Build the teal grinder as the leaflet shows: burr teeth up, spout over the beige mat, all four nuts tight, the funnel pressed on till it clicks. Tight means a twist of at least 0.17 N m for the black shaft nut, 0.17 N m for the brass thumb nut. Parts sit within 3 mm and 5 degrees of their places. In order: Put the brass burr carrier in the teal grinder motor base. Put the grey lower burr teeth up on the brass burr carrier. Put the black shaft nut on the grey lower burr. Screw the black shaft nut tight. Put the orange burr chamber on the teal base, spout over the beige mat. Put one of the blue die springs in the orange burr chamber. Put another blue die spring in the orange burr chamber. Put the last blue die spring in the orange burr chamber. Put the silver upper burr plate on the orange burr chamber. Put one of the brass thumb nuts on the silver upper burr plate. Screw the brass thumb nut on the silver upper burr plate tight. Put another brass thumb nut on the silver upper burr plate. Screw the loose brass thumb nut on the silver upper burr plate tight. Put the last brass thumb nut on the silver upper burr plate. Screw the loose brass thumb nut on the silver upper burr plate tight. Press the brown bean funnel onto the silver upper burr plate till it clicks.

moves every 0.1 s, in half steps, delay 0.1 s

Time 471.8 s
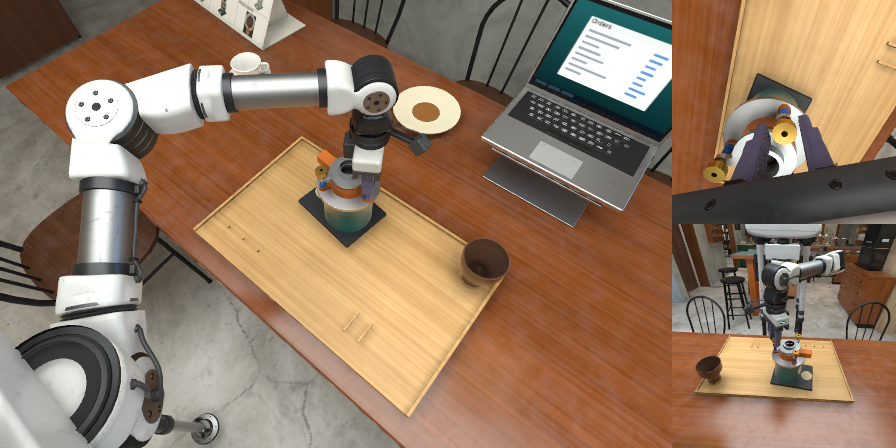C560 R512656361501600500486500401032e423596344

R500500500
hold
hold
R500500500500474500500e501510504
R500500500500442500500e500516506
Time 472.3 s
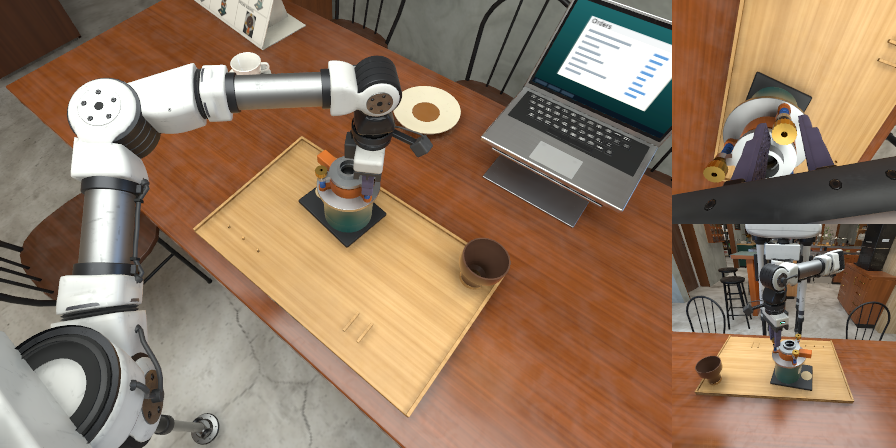C560 R512656361500600500492500400032e424597344

R500502500500412500500
R500500500500392500500e503498500
R500498500499380501500e501504501
R500500500499378501500
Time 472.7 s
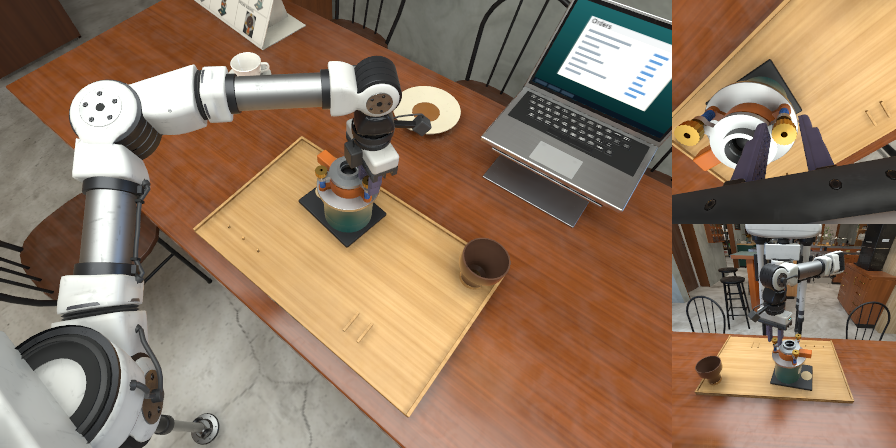C560 R512656361500600500560500420032e424598344

R500500500500378500500e501502501
R500498500501378501500e501502501
R500502500500378500500
R503500500500378500500e501504501
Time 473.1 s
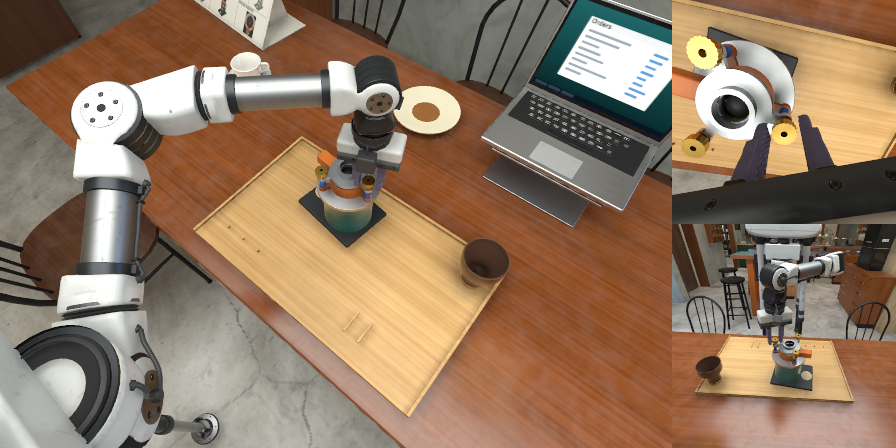C560 R512656361500600500600500495032e424597344

R500500500499378501500
R500502500499378501500e501496499
R500500500501378501500e500502500
R499500499501382501485
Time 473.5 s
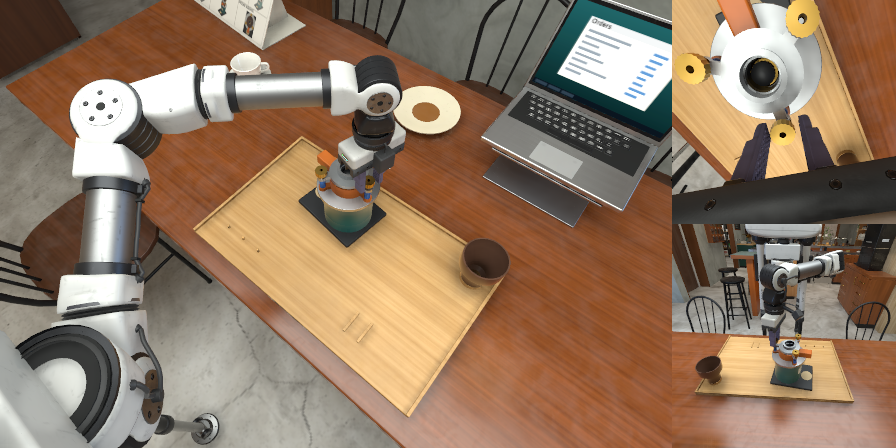C560 R512656361500600500567500574032e424597344

R499500501500400500500
R500498500500430500500
R500500500500486500500
R500500500500540500500e499518507
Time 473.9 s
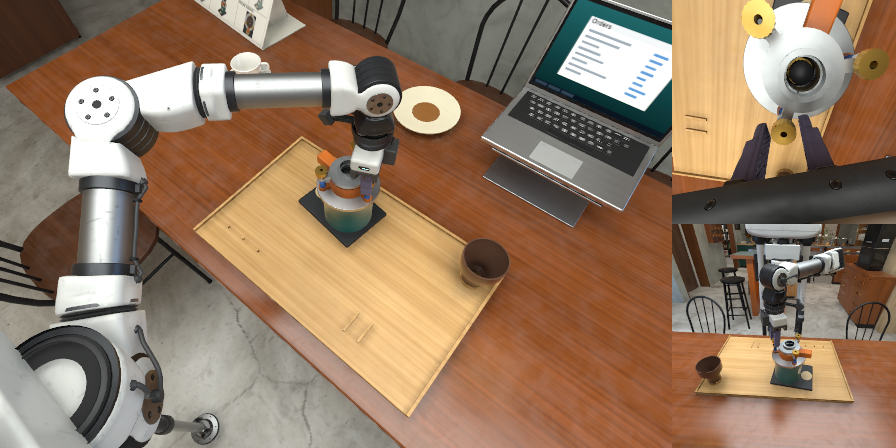C560 R512656361500600500526500597023e424595343

R500500500500584500500
R500500500500608500500
R500502500500620500493
R500502500500622500504
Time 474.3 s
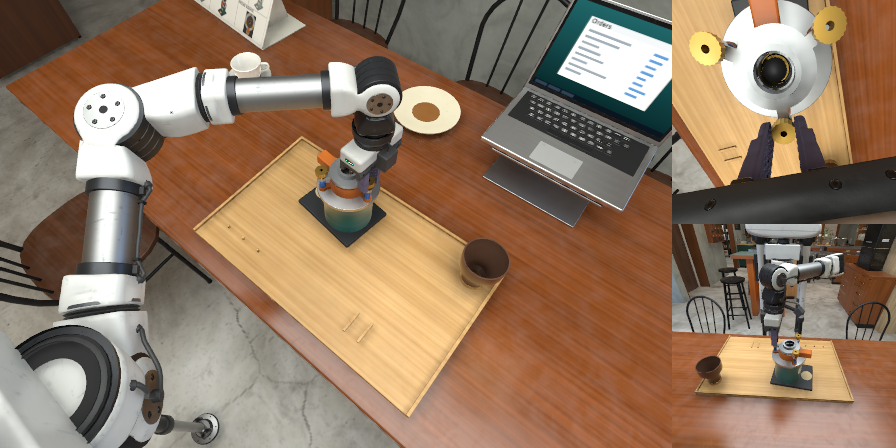C560 R512656361500600500582500557023e424600345

R500500500499622499500
R501500501499622499500
R501500501500622500500
R501500501501622499500
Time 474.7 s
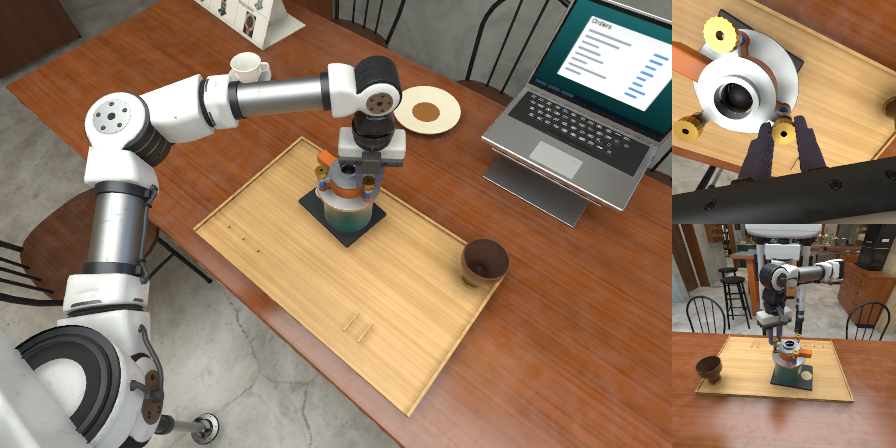C560 R512656361499600500596500473023e424605346

R501502501500622497500
R501502501499622499500
R501502501500622500500
R501500501501622499500
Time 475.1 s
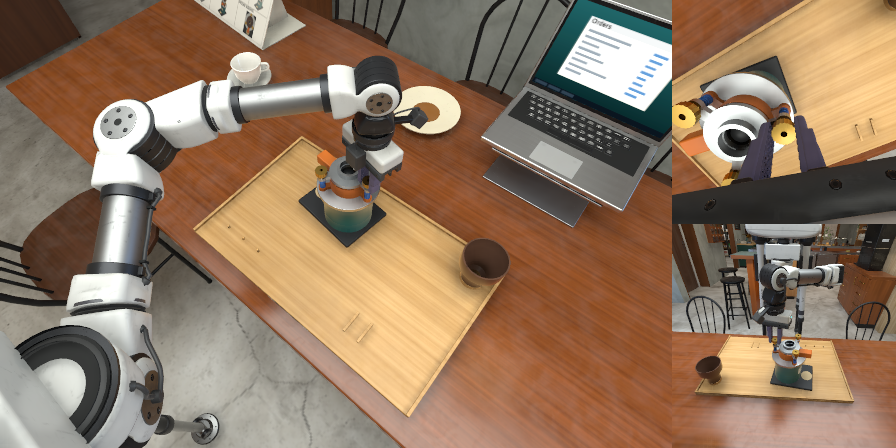C560 R512656361499600500541500409023e424609347

R501502501500622497500
R500502500499622499500
R500502500500622500500
R500502500500624500500
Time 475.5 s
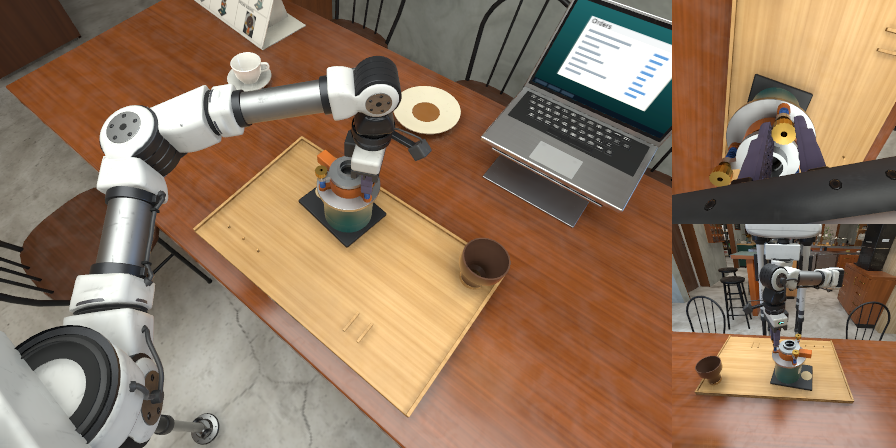C560 R512656361500600500456500410023e424612348

R500502500500624500500e499494499
R501500501500622500500
R500502500500622500500
R500502500499622499500
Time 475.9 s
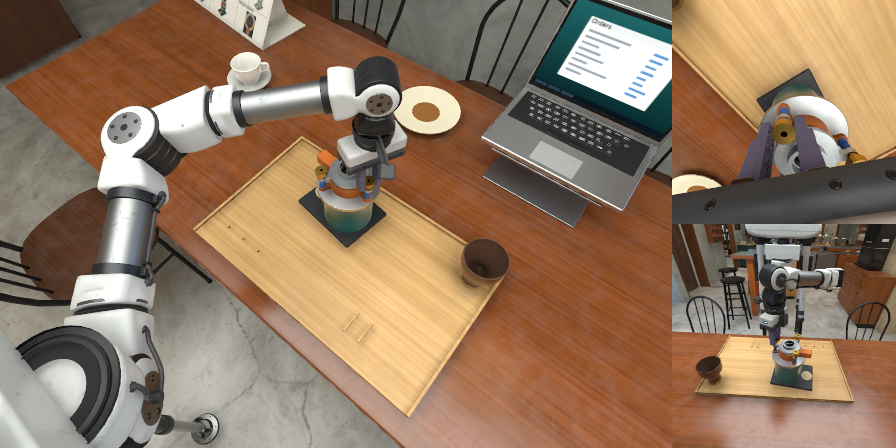C560 R512656361500600500403500477023e425613348

R500502500499622499500
R500502500500622500500e499490499
R500500500501622499500e497480497
R500500500499620499514
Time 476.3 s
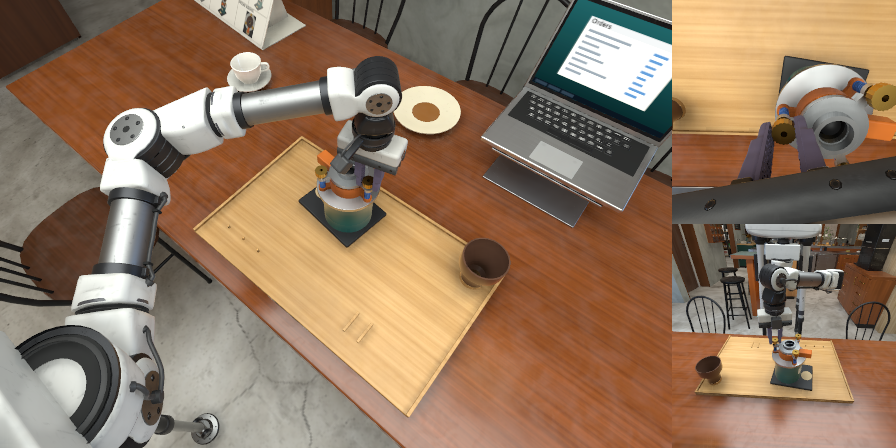C560 R512656361500600500420500560023e424612348

R500500500500600500509
R500500500500576500500
R500500500500542500500
R501500501500516500500
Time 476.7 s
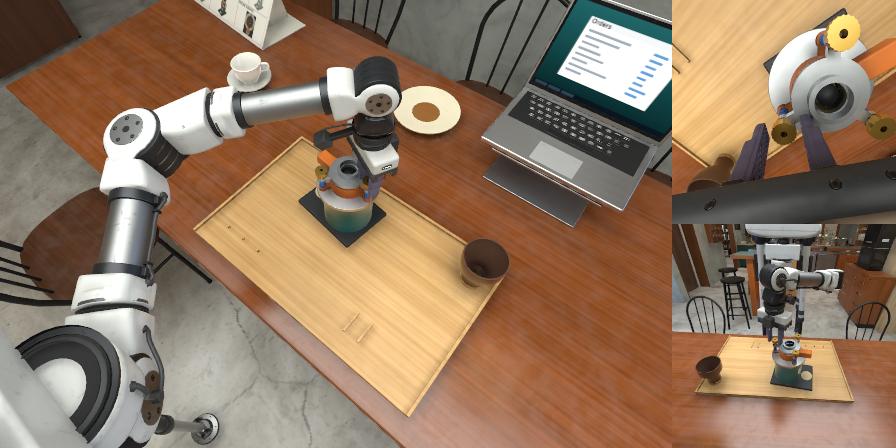C560 R512656361500600500465500594037e425613348

hold
hold
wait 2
R500500500500474500500
R500500500500444500500
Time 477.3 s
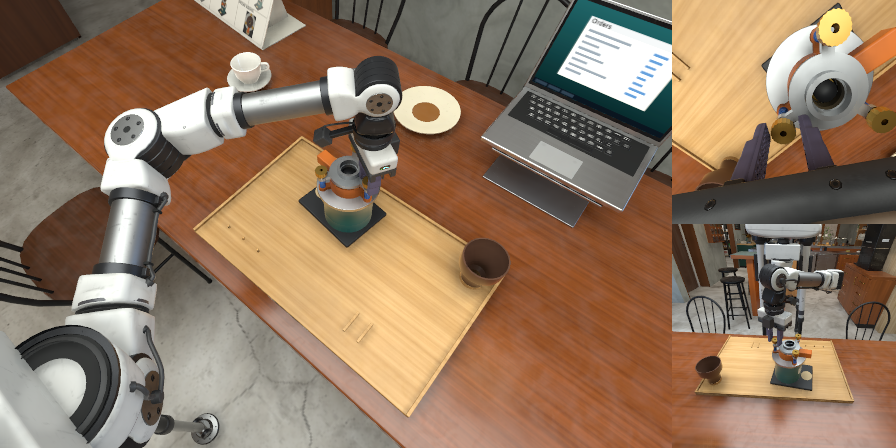C560 R512656361500600500465500593032e425613348

R500500500500412500500
R500500500500392500500
R499500499500382500500
R499500499500378500500
